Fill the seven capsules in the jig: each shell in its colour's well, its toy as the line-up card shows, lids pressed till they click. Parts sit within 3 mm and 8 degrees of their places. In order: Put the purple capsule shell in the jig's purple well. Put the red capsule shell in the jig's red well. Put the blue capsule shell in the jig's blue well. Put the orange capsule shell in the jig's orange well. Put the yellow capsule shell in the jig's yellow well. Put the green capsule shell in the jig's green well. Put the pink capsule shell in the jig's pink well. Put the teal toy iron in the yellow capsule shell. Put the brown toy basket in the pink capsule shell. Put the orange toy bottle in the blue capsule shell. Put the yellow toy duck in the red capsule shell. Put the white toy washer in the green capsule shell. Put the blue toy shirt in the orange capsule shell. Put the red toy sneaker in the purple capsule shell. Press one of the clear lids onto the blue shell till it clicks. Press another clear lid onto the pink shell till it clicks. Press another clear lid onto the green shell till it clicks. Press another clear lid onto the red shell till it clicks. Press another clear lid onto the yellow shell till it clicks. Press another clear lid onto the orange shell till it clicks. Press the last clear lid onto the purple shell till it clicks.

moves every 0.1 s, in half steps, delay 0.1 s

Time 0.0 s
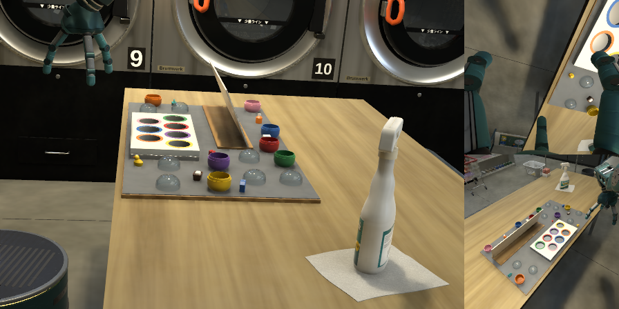C518 R419585644500600500600500490148t500416653i573542653m427542653e395508690

hold
R502500501
R508500502501496498500
R518502508502490497500
R531502514503486495500
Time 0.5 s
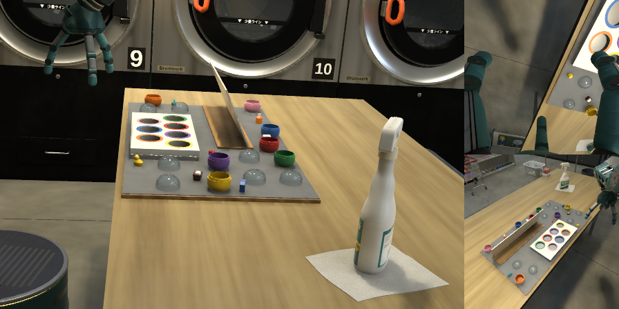C518 R420585645501600500600499492148t500416653i573542653m427542653e395508690

R544502519505480491500
R555502525506472490500
R564502533505466487500e522522525
R571500542505462487500e521528531
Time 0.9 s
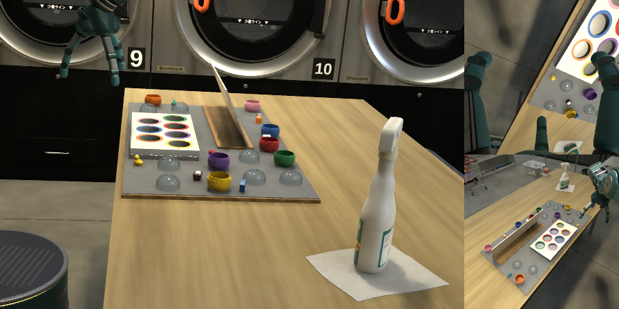C518 R430585650507600505599493510148t500416653i573542653m427542653e398513693

R573500553508456486500e521538536
R575498561508450486500e519542539
R575496570506444485500
R572494578506440485500
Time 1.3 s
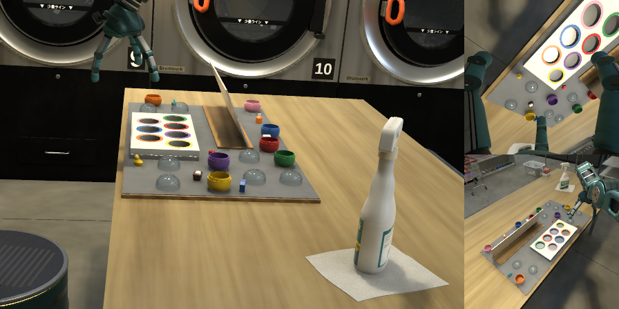C518 R447585661514598514589482542148t500416653i573542653m427542653e402520701

R566494588505436487500
R558490595503434488500
R548490600503432488500
R538488601502430489500
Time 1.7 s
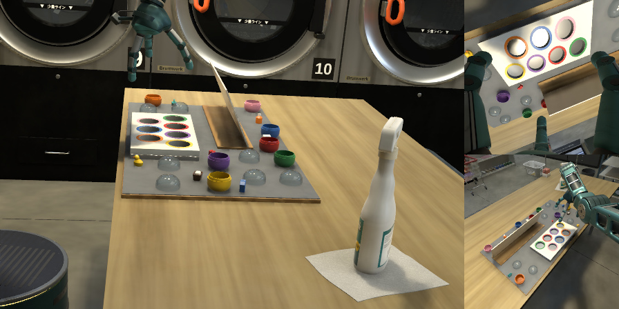C518 R459584678514596522563474573148t500416653i573542653m427542653e406531712

R527486600499428490500
R516486598496428491500
R506486596492430493500
R499486592490432494500
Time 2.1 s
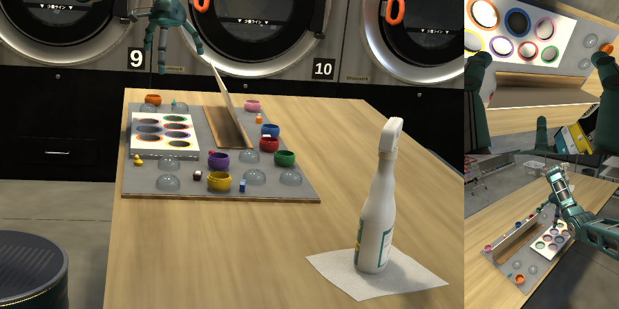C518 R465581703506596527508473596148t500416653i573542653m427542653e406542725

R491486585490434494500
R485486577488438493500
R481486568487442495500
R477486558486446496500
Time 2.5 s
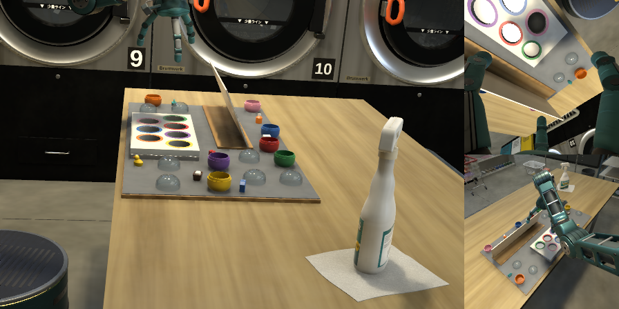C518 R463578720500598519461483591148t500416653i573542653m427542653e403552737

R477486551486452496500
R478488545487458495500
R480490537489464496500
R481492528489470496500
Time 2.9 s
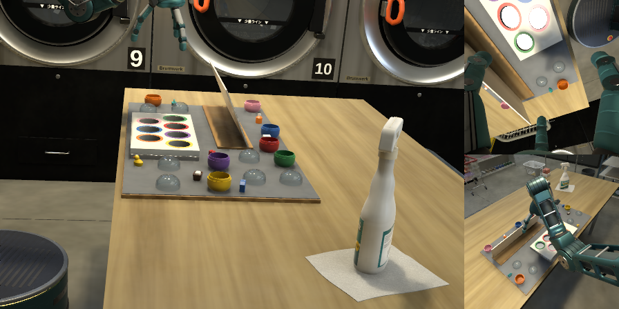C518 R458575731499600507432494573148t500416653i573542653m427542653e398559745

R485492521490476497500
R488494516494482499500
R494496510496488500500
R497498505
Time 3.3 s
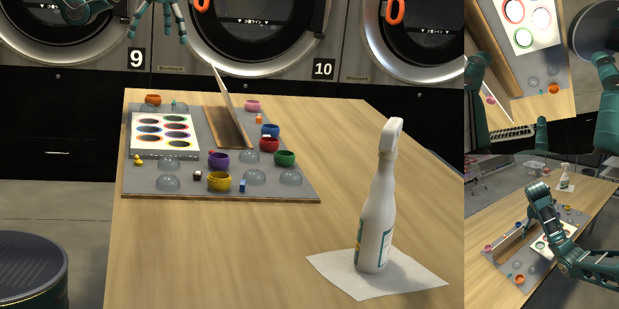C518 R455573735500600501421500561148t500416653i573542653m427542653e395562749

hold
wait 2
B500500497
B500500490
B500500478
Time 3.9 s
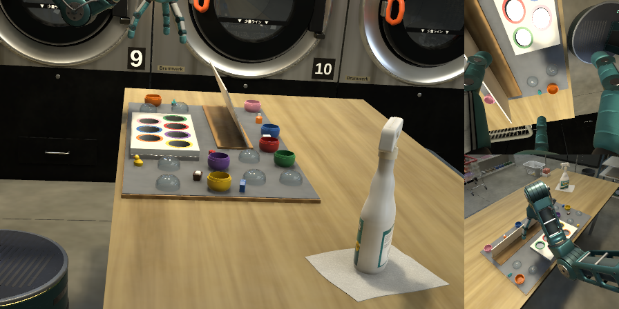C518 R455573735500600500420500560148t500416653i573542653m427542653e395563749

R499500497 B500500466
B500500456
B500500447
R499500497 B500500439
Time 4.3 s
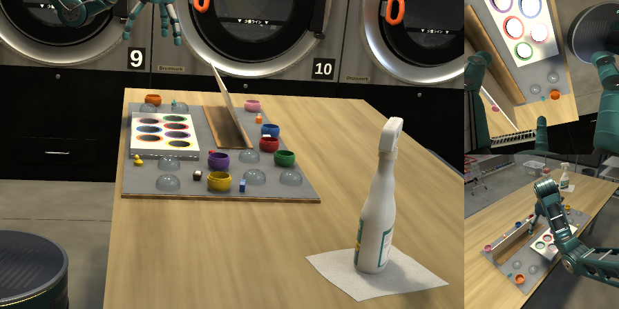C518 R453573723500600500426500567148t500416653i573542653m427542653e394563742

B500500432
B500500427
R498500499 B500500422
B500500420
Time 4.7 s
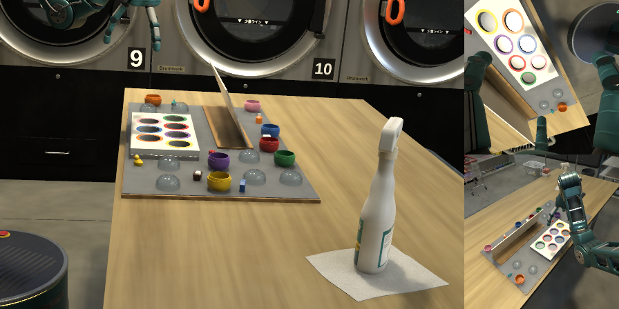C518 R443573697500600500441500581148t500416653i573542653m427542653e390563728

B500500420
B500500422
B500500425
B500500430
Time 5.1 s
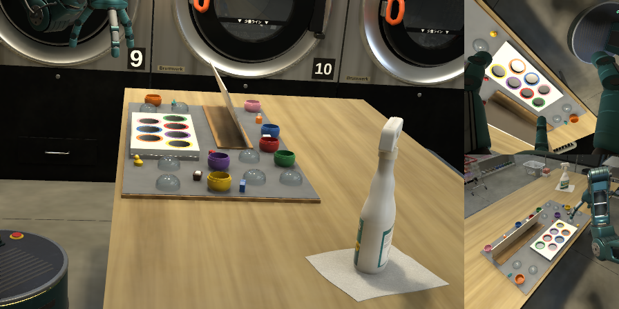C518 R426573669500600500462500592148t500416653i573542653m427542653e381563711

B500500436
B500500443
B500500452
R502500501 B500500463
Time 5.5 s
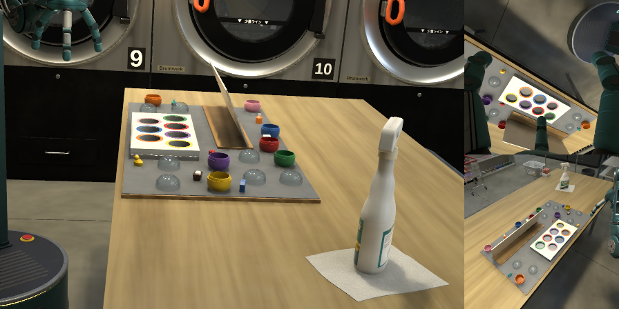C518 R409573651500600500478500598148t500416653i573542653m427542653e371563700

B500500474
B500500485
R503500502 B502500496
B508500505
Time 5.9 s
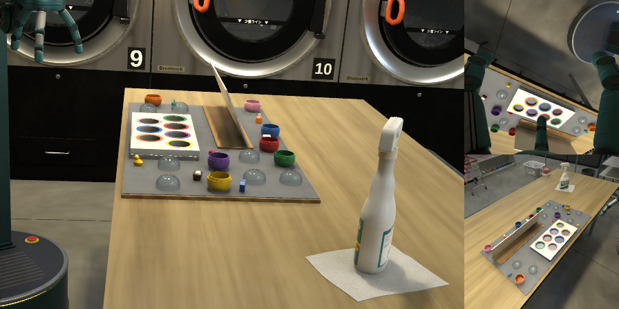C518 R397573642500600500489500599148t500416653i573542653m427542653e366563696

B517500513
B528501520
B538501527
R508504495 B547501531
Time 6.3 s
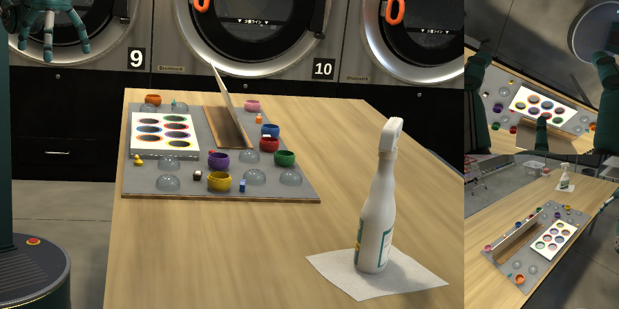C518 R405573641500600500486500599148t500416653i573542653m427542653e373563692

B554502536
B560502541
B564503543
B567503545
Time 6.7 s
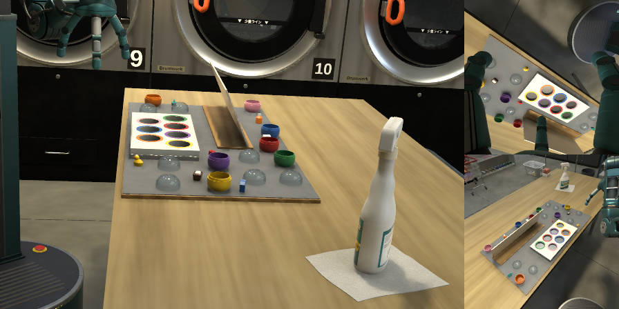C518 R432573633500600500475500597148t500416653i573542653m427542653e394563681

B568503546
R502500501 B568503544
B566503544
B561502541
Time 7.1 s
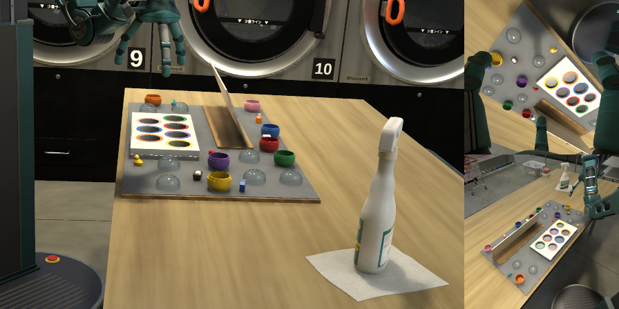C518 R468573628500600500462500593148t500416653i573542653m427542653e423563671

B556502537
B549502533
B541501528
B531501520
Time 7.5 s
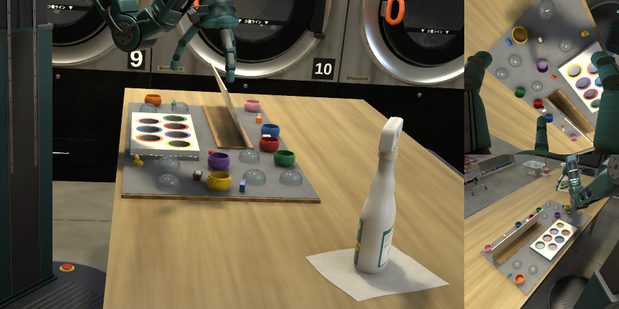C518 R498573628500600500452500587148t500416653i573542653m427542653e448563665

R495498501 B521501514
R493496500 B511501507
R493496500
hold
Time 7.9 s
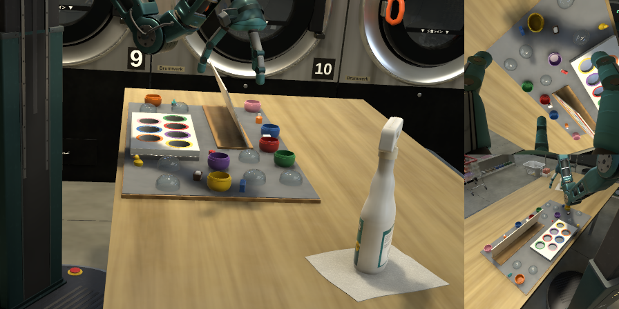C518 R510574628499600500448500585148t500416653i573542653m427542653e459563663

hold
hold
hold
R500512504t500503500i497498500m503498500 B500500500
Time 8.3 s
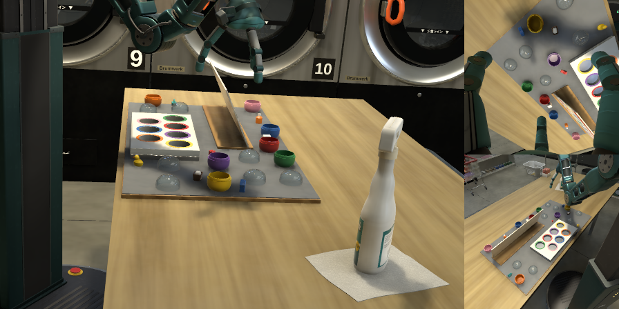C518 R509573628500600500448500585148t500416653i573542653m427542653e458563663

R494526510t500509500i492496500m507496500
R489552519500502500500t500512500i490494500m510494500
R487578525t500510500i491495500m509495500
R488594528500502500500t500507500i491495500m509495500
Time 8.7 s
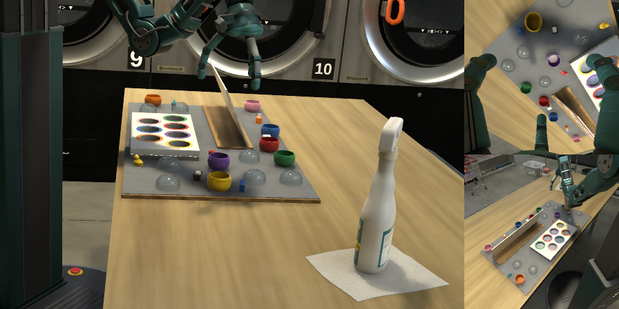C518 R509577629500600500448500585139t500422653i567539653m433539653e455566666

R489596526500504500500t500505500i491495500m509495500
R489596526t500505500i491495500m509495500
R488594528t500506500i491495500m509495500
R488592528500502500500t500507500i490494500m510494500
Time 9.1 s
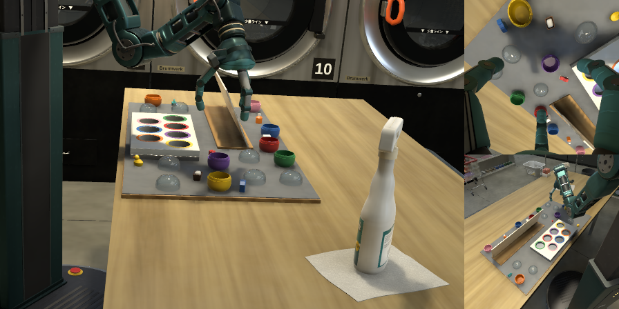C518 R506600636499600500450500587112t500433653i555531653m445532653e444574673

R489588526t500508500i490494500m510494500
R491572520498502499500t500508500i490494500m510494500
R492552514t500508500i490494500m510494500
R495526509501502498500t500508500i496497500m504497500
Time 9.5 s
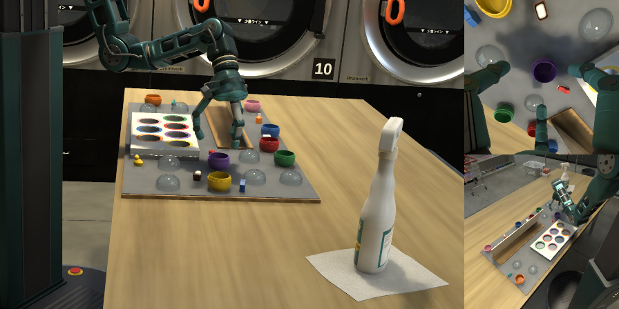C518 R504616641499600500451499587091t500441653i544526653m455526653e436579678

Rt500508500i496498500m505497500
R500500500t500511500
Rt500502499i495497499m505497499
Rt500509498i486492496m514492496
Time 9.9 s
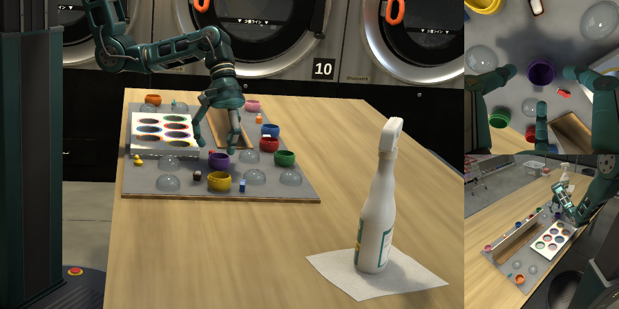C518 R503621642500600500452500588072t500453653i537521653m463521653e434579679

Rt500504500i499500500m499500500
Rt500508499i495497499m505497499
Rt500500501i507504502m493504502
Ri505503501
